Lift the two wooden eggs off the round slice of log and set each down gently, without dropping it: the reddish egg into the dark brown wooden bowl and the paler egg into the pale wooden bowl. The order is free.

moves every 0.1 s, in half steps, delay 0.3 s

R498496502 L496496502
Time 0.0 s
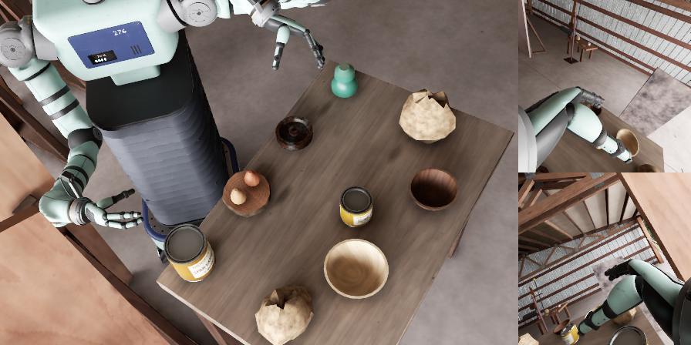C557 R394761407593511535537467413080t513490603i518589604m503590605e339790480 L493714456504550413405476482080t513510603i518411604m503411605e507729535

hold
L498502498
L499510492502498498500
L498518486
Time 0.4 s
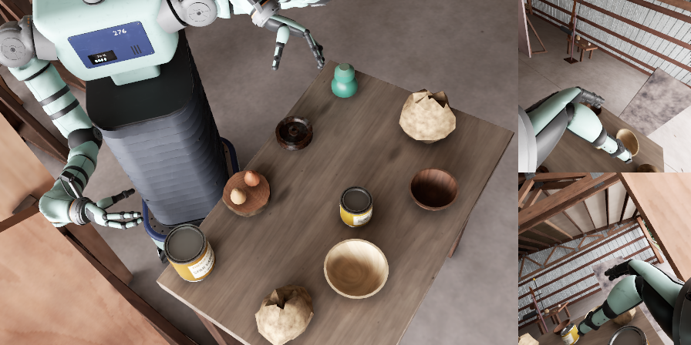C557 R394761407593511535537467413080t513490603i518589604m503590605e339790480 L493714456503550413405476482080t513510603i518411604m503411605e507729535

R496498500 L498524482502496498500
L495532478504496498500
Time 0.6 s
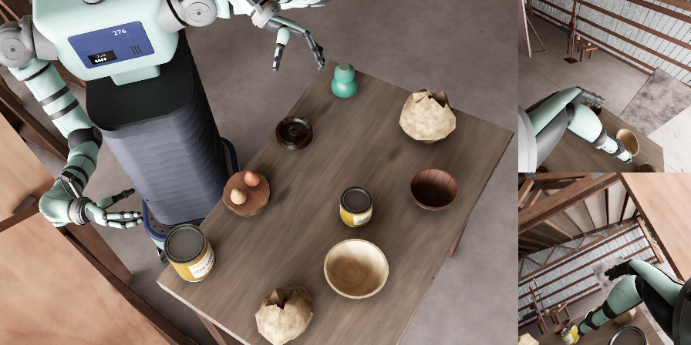C557 R394761407593511535537467413080t513490603i518589604m503590605e339790480 L494715455504551414405477481080t513510603i518411604m503411605e507729535

L495542472504496496500e500514480
L492550469503496494500e499518474
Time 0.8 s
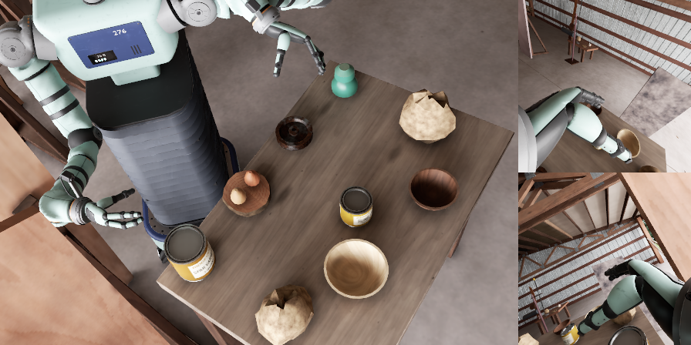C557 R394761407593511535537468413080t513490603i518589604m503590605e339790480 L494719453506551414405477480080t513510603i518411604m503411605e508730534

L490556469505498493500
L488562469505498491500
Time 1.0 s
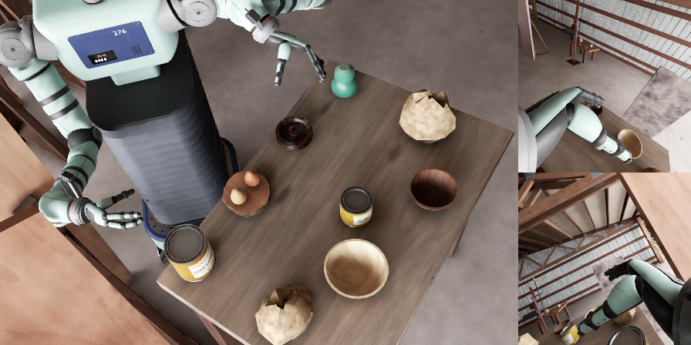C557 R393761407593511535537467413080t513490603i518589604m503590605e339790479 L494723450508552415405479478080t513510603i518411604m503411605e507731532

L482570468505500489500e497514472
L476576471505502487500e499510476
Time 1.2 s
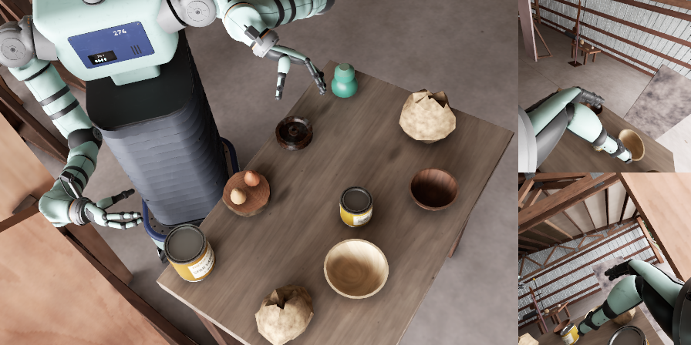C557 R393761407593511535537468413080t513490603i518589604m503590605e339791479 L493730446510554416404482477080t513510603i518411604m503411605e507732529

L473578475504506485500e497512476
L469582479504508485500e495512472
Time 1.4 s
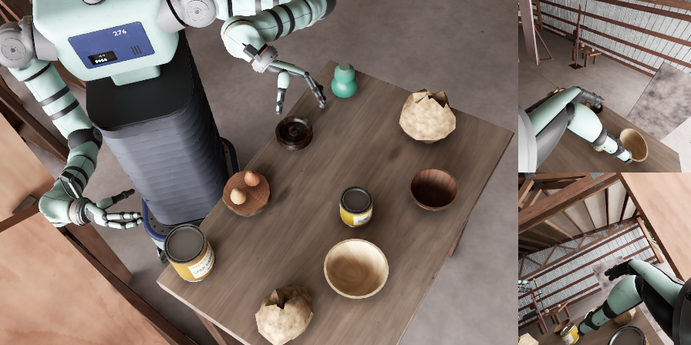C557 R393761407593511535537468413080t513490603i518589604m503590605e339791479 L492738442513555418404487476080t513510603i518411604m503411605e507733526

L466584484504512483500e495510472
L461586491504516483500e495508472
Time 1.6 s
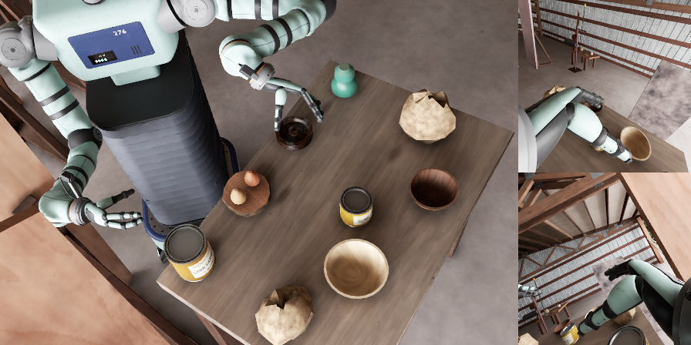C557 R393761407593511535537468413080t513490603i518589604m503590605e339790480 L489747439515556418403493477080t513510603i518411604m503411605e507734523

L458586499504518483500e495510474
R498496502 L455582507504522485500e495504476
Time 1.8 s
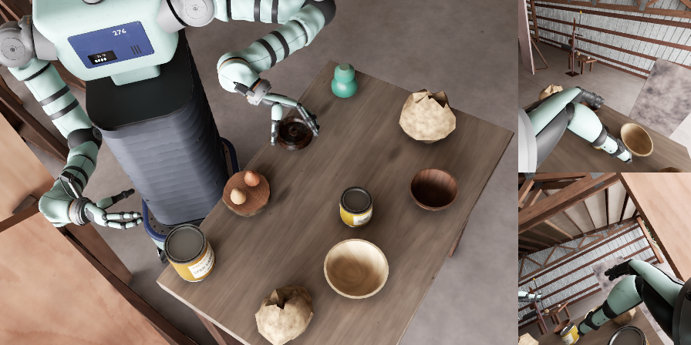C557 R393761407593511535537468413080t513490603i518589604m503590605e339790480 L485760437515556418402501482080t513510603i518411604m503411605e506736520

L453580516504526485500e495498476
L456578523504526485500e495502478
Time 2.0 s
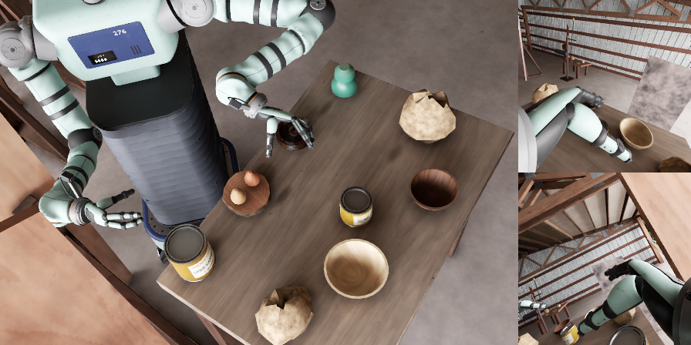C557 R393761407593511535537468413080t513490603i518589604m503590605e339790480 L481767436514556418401506487080t513510603i518411604m503411605e506737517

L457572531507528487500e496498480
L458568537507530491500e496496482
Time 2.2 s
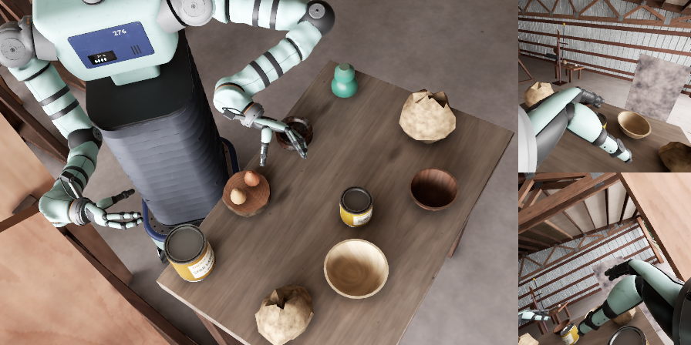C557 R394761407593511535537468413080t513490603i518589604m503590605e339790480 L476776437509556418401512497080t513510603i518411604m503411605e505737515

L461562543507530493500e496494482
L465556548507530493500e496492484
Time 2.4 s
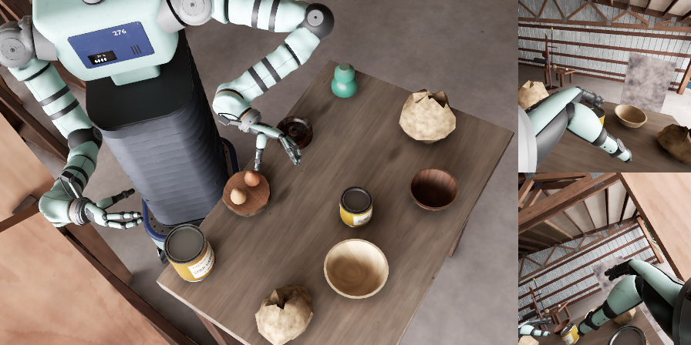C557 R394761407593511535537467413080t513490603i518589604m503590605e339790480 L472784440504557418402517508080t513510603i518411604m503411605e504738512

L470548550507528495500e498490486
L474542551508526497500e498490486
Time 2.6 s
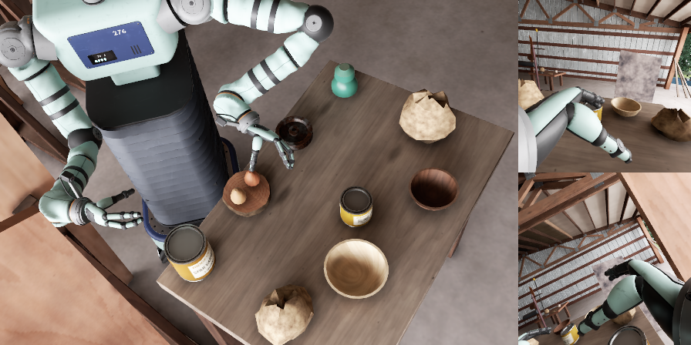C557 R394761407593511535537468413080t513490603i518589604m503590605e339790480 L467792445496559419404520519080t513510603i518411604m503411605e504737511

L478536551510524497500e499490488
L481528546510522497500e499490490
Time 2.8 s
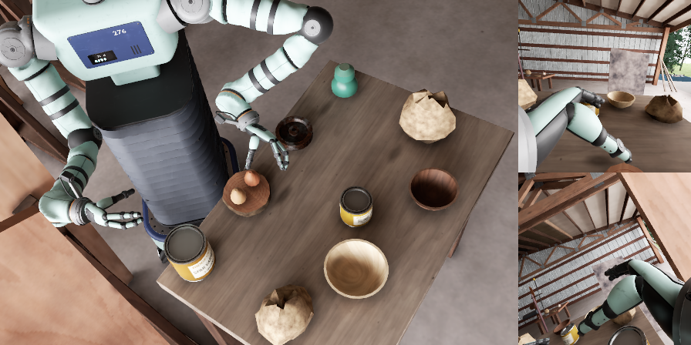C557 R394761407593511535537467413080t513490603i518589604m503590605e339790480 L464797450489561422407522530080t513510603i518411604m503411605e504737509

L485522544508520499500e499490492
L488516538506516501500e497492492
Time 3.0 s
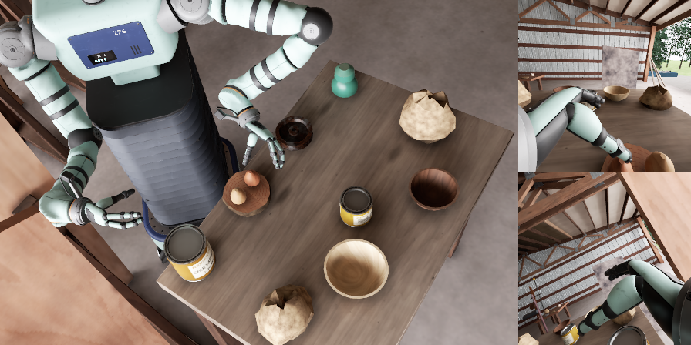C557 R394761407593511535537467413080t513490603i518589604m503590605e339790480 L461802456483564425411522539080t513510603i518411604m503411605e503736508

L491512529506512501500e499492494
L493508523506508499500e499494494
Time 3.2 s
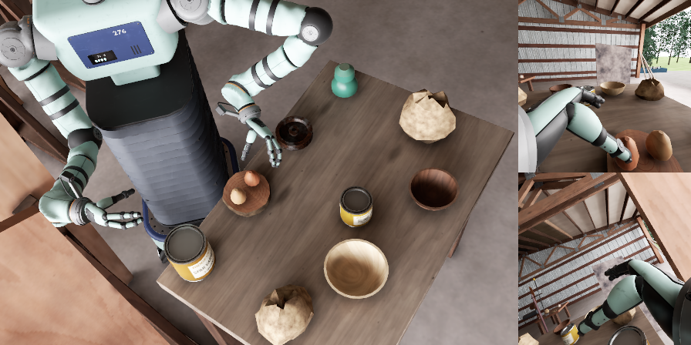C557 R394761407593511535537468413080t513490603i518589604m503590605e339790480 L459805462476566429415520548080t513510603i518411604m503411605e503735507

L494502515
L497498506500502500500
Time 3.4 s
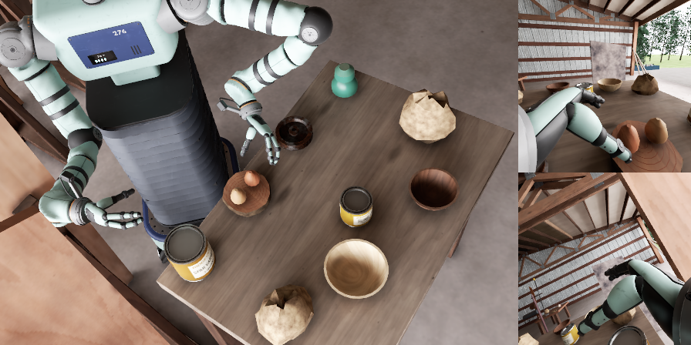C557 R394761407593511535537467413080t513490603i518589604m503590605e339790480 L459807464473567431416519551080t513510603i518411604m503411605e503734507

L498498502500502500500
hold
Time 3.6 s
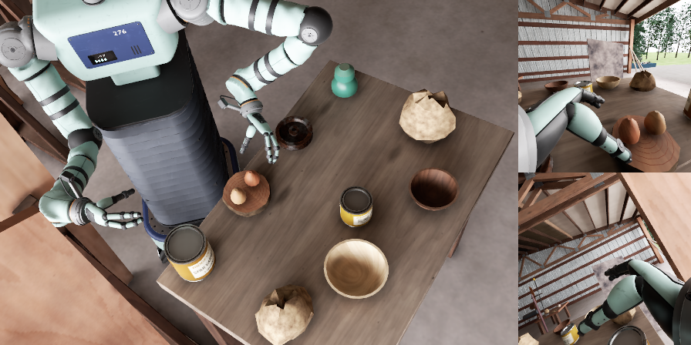C557 R394761407593511535537467413080t513490603i518589604m503590605e339790480 L458807465473568432417519553080t513510603i518411604m503411605e503734507

hold
hold
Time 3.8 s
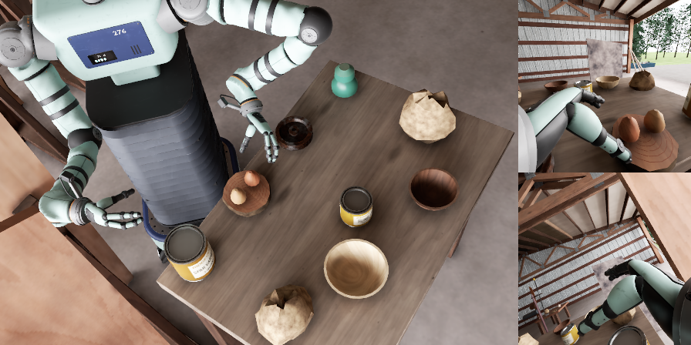C557 R393761407593511535537467413080t513490603i518589604m503590605e339790480 L458807466472568432418519553080t513510603i518411604m503411605e503734507

hold
L496494502
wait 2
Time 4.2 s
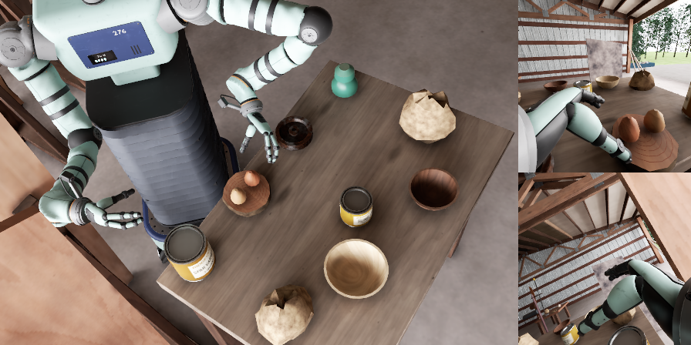C557 R394761407593511535537467413080t513490603i518589604m503590605e339790480 L458807466472568432418519553080t513510603i518411604m503411605e503734507

L498498500m500501500
L493508491t500494501i500506501m500506500
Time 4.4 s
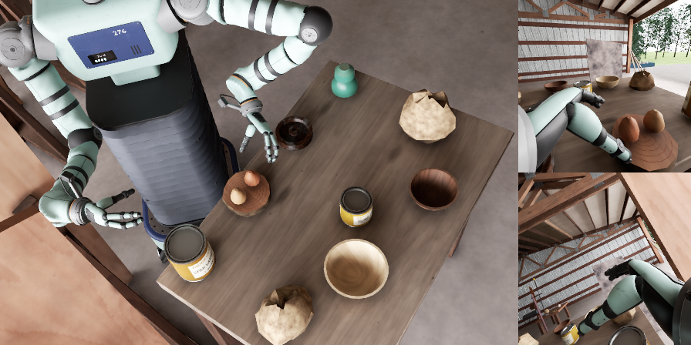C557 R394761407593511535537467413080t513490603i518589604m503590605e339790480 L458807466472568432418519553080t513510603i518411604m503411605e503734507

L488518481t500489501i500511501m500512500
L485524474t500488501i500512501m500512500
L485528472t500495500i500504500m500505500
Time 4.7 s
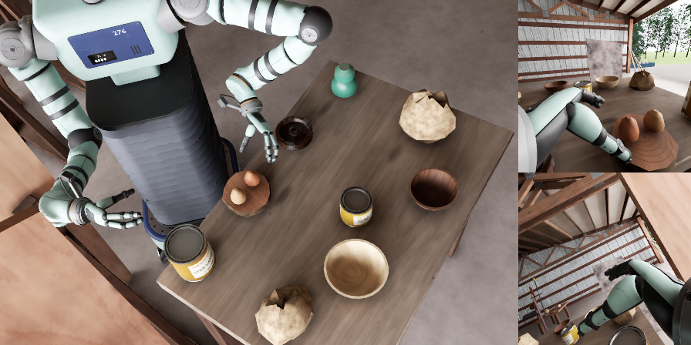C557 R394761407593511535537467413080t513490603i518589604m503590605e339790480 L458807465472568432417519553080t513510603i518411604m503411605e503735506

L487526473t500496500i500504500m500505500
L489520477i500501500m500501500
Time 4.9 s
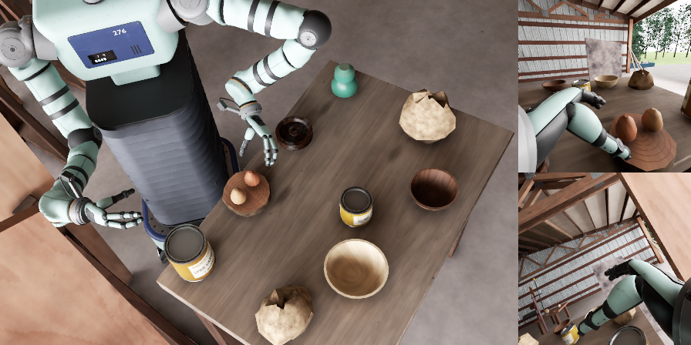C557 R394761407593511535537468413080t513490603i518589604m503590605e339790480 L456810463472568432417519553071t513503605i518419606m503418605e501738503

L490514485t500492500i500505500m500503500
L493510491t500496500i500503500m500504500
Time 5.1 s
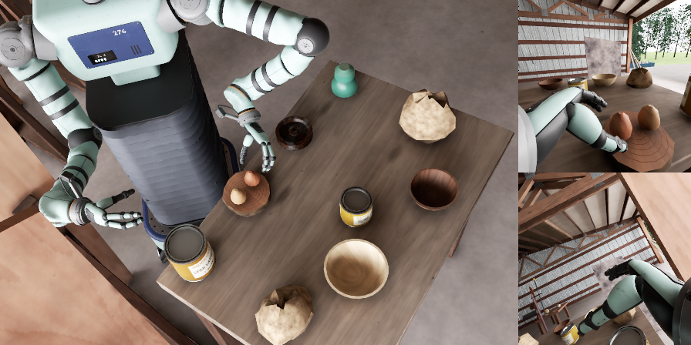C557 R394761407593511535537468413080t513490603i518589604m503590605e339790480 L455814459472568432417519553064t513499605i518422606m503422605e500741500

L495504495t500491500i500508500m500509500
Lt500489500i500511500m500512500
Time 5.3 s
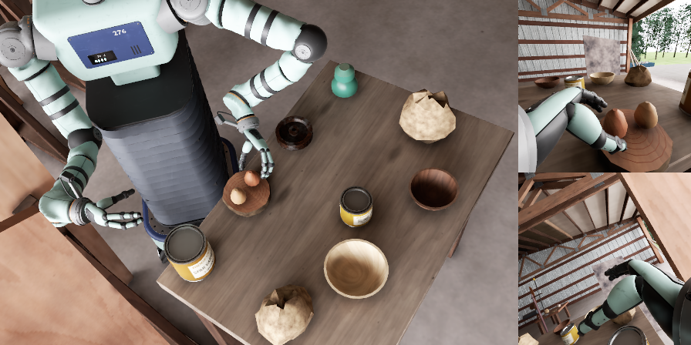C557 R394761407593511535537468413080t513490603i518589604m503590605e339790480 L454816457472568432418519553061t513498605i518424606m503424605e498742499

Lt500489500i500511500m500512500
Lt500490500i500512500m500512500
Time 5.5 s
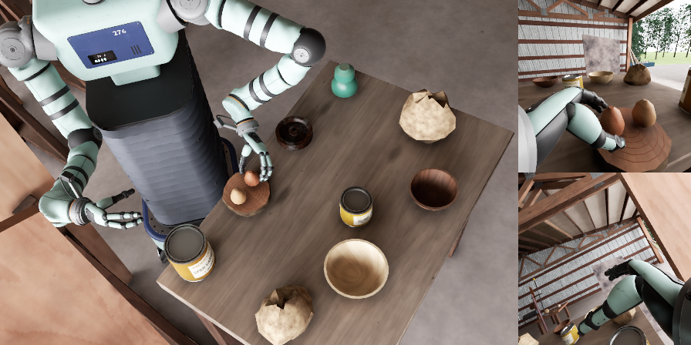C557 R394761407593511535537468413080t513490603i518589604m503590605e339790480 L453817456472568432417519553052t513493605i518427606m504428605e498743498

Lt500500499i500501500m500500499
Lt500494499i500503499m500500499
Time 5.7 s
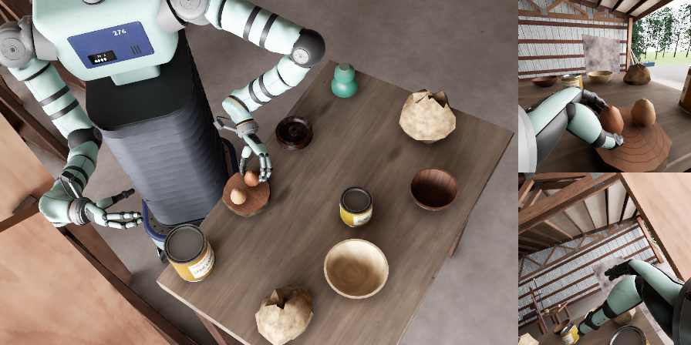C557 R394761407593511535537468413080t513490603i518589604m503590605e339790480 L453817455472568432417519553041t513487605i518433606m504434605e498743498

Lt500488497i500505498m500501498
Lt501486498i500507498m500503499
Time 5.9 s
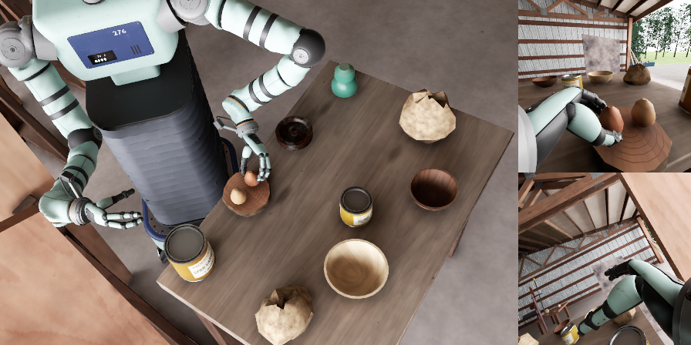C557 R394761407593511535537467413080t513490603i518589604m503590605e339790480 L453817456472568432418519553037t513487605i518437606m503437606e498743498

Lt501486498i499509499m500506499
hold
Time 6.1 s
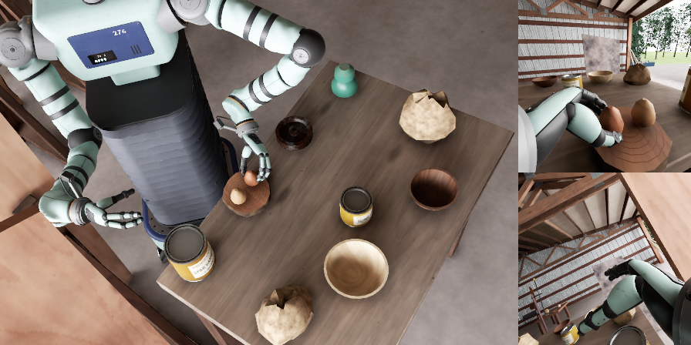C557 R394761407593511535537468413080t513490603i518589604m503590605e339790480 L453817456472568432418519553038t513486604i518436605m503435605e498743498

L498492502
L500476502i500509498
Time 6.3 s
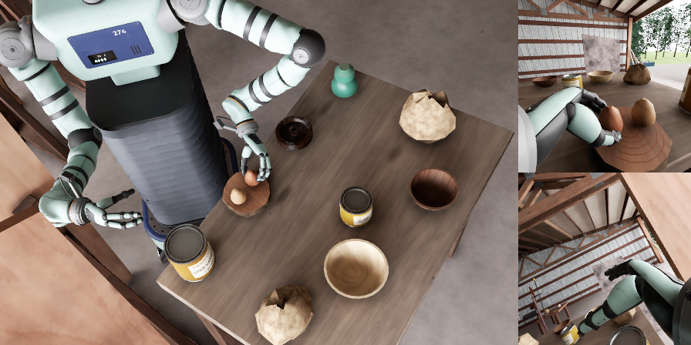C557 R394761407593511535537468413080t513490603i518589604m503590605e339790480 L453817456472568432418519553037t513485604i518436605m503435605e498743498

L508456499
L532446494
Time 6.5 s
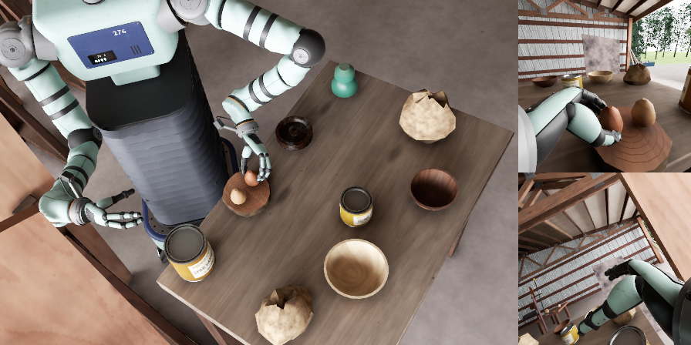C557 R394761407593511535537467413080t513490603i518589604m503590605e339790480 L453817456472568432418519553036t513486604i517436606m503436605e498743498

L557446491500498500500
L577456489500492500500
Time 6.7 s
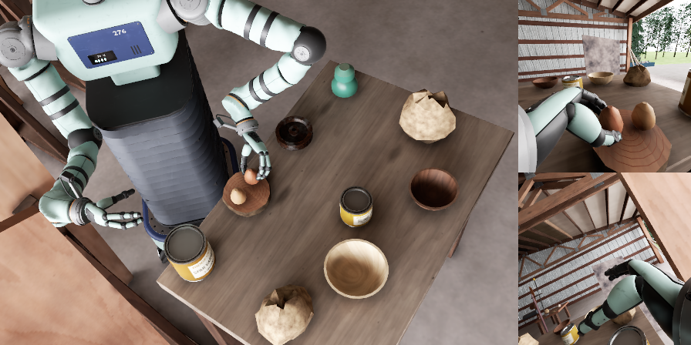C557 R394761407593511535537468413080t513490603i518589604m503590605e339790480 L454813455472568433417519553036t513486604i518437605m503436605e499739499

L589468486500486498500
L593476483500482498500
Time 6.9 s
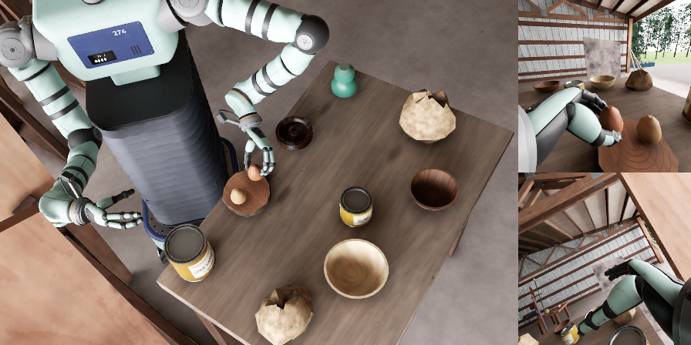C557 R393761407593511535537467413080t513490603i518589604m503590605e339790480 L461807454472568433417519553036t513486604i518437605m503436605e502730503

L593480483500482500500
L595486485500482500500
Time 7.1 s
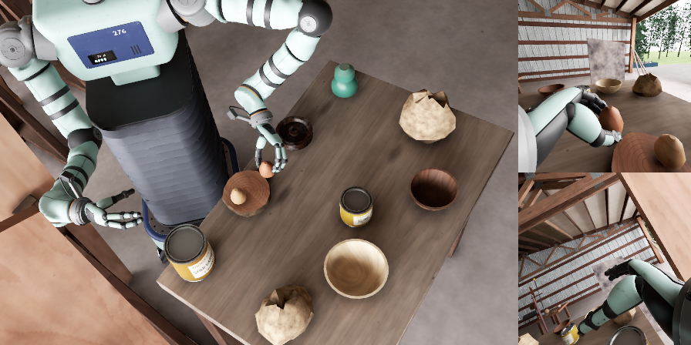C557 R394761407593511535537467413080t513490603i518589604m503590605e339790480 L471804453476569431415519549036t513486604i518437605m503436605e504723508

L595490485502480498500e509486539
L595490485502480498500
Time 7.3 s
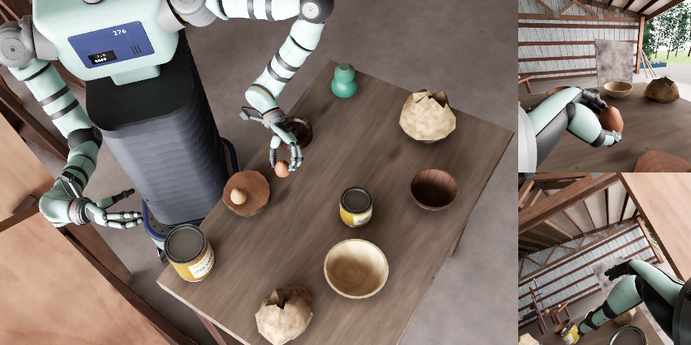C557 R394761407593511535537467413080t513490603i518589604m503590605e339790480 L481802451480568430412518543036t513486604i518437605m503436605e505719513

L597492485500482500500
L597492483500482500500
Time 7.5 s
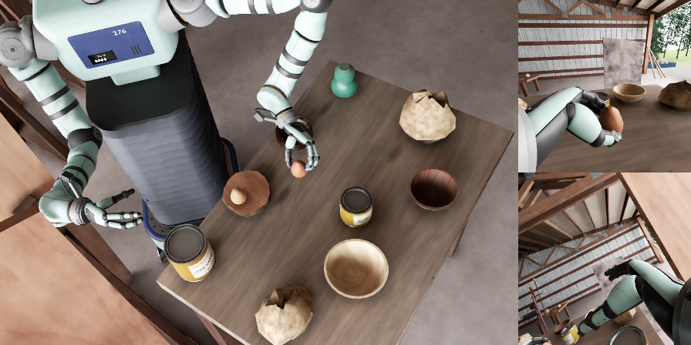C557 R393761407593511535537468413080t513490603i518589604m503590605e339790480 L492802449485569429409519537036t513486604i518437605m503436605e506717517

L595494483502482498500
L593496485502482498500
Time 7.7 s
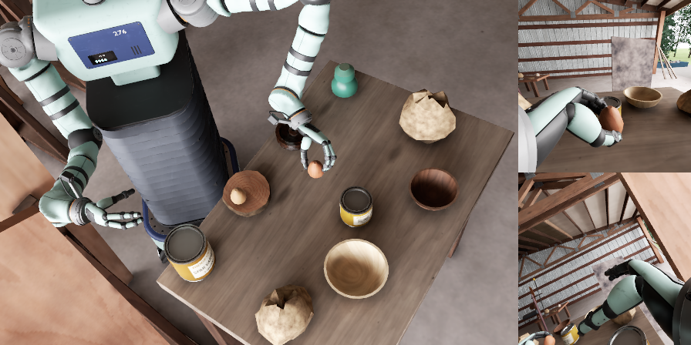C557 R394761407593511535537467413080t513490603i518589604m503590605e339791479 L503801447490569428407518531036t513486604i518437605m503436605e506716520

L595498485500480498500
L595498483500480498500
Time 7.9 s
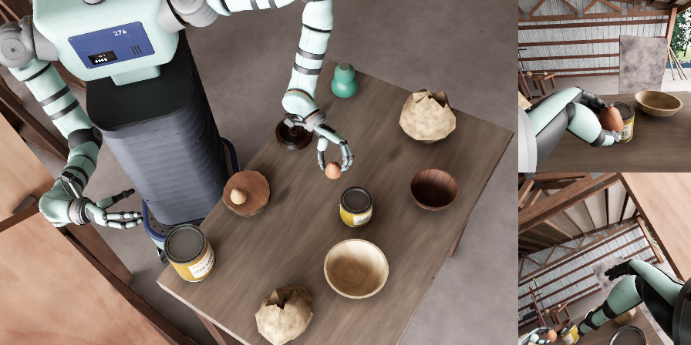C557 R394761407593511535537468413080t513490603i518589604m503590605e339791479 L517801445496570428404518523036t513486604i518437605m503436605e506715520

L595500483502482500500
L593502483502482500500e494512466
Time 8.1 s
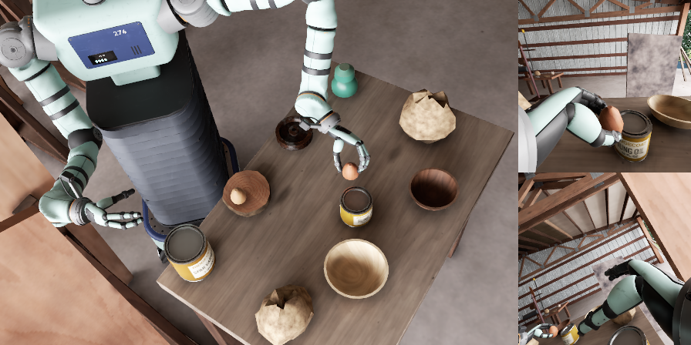C557 R394761407593511535537468413080t513490603i518589604m503590605e339791479 L525801443500569428403518518036t513486604i518437605m503436605e506715519

L595502483502480498500e493522457
L595504483502480498500e491528455
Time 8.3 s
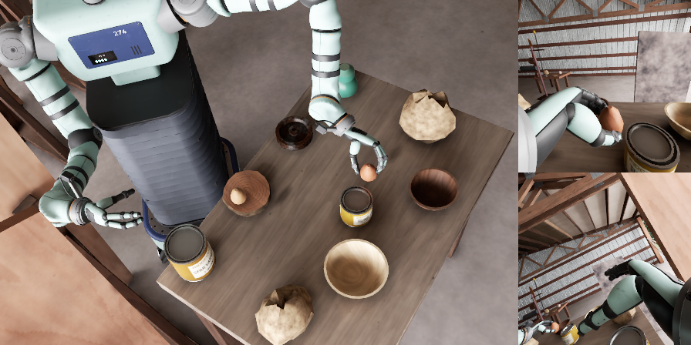C557 R394761407593511535537468413080t513490603i518589604m503590605e339791479 L536802441504570429402518512036t513486604i518437605m503436605e506717517

L591508483502482498500e488536453
L585510486500482498500
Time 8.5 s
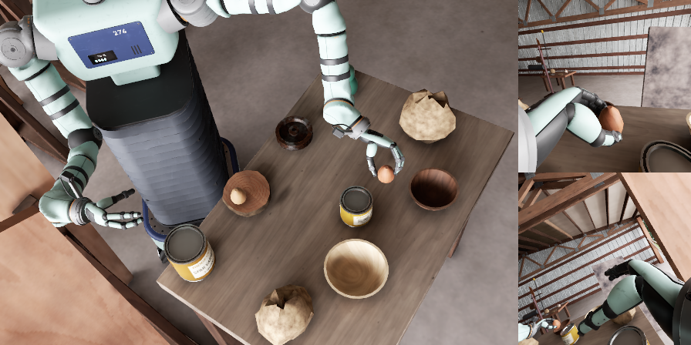C557 R394761407593511535537467413080t513490603i518589604m503590605e339790480 L547802439509570429402518505036t513486604i518437605m503436605e505718513

L575514487500484498500
L555514490502486498500
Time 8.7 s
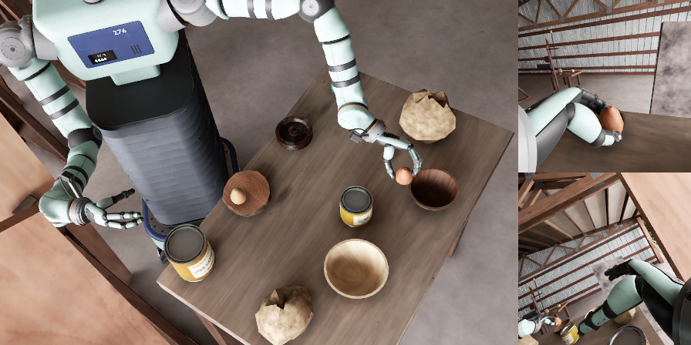C557 R394761407593511535537468413080t513490603i518589604m503590605e339790480 L558803438514571430402518499036t513486604i518437605m503436605e504722508

L536516494502490498500
L516510498
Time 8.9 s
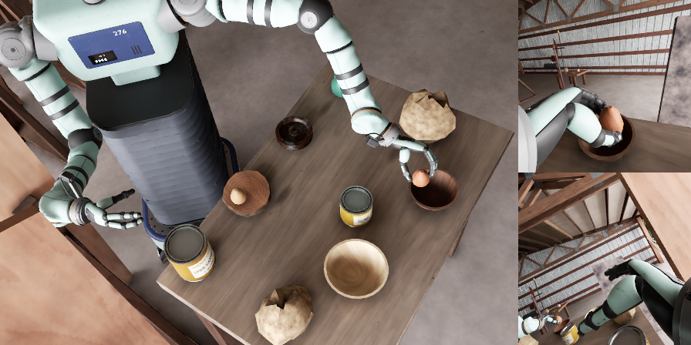C557 R394761407593511535537468413080t513490603i518589604m503590605e339790480 L567805436518570431402518493036t513486604i518437605m503436605e503727504

hold
L496498502500498500500
